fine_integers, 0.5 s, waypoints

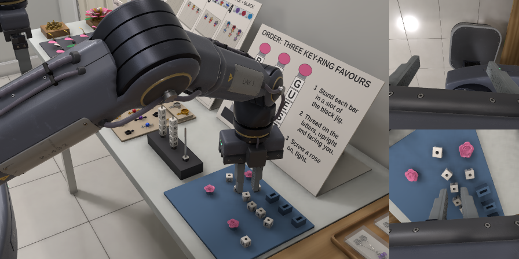R 602 -108 46, 0 0 -100, 96 -27 0, 20. L 262 217 230, 0 0 -100, 0 -100 0, 110. Base. Camera 230 -654 615, 35 75 -56, 91 -42 0
60151,-10778,4648,-25000,-19009,19,2037,26152,21669,23012,31415,0,-31,11000,0,0,0

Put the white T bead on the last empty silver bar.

60119,-10739,2298,-25001,-19005,21,2037,26156,21658,23014,31420,-1,-17,11000,1,1,1
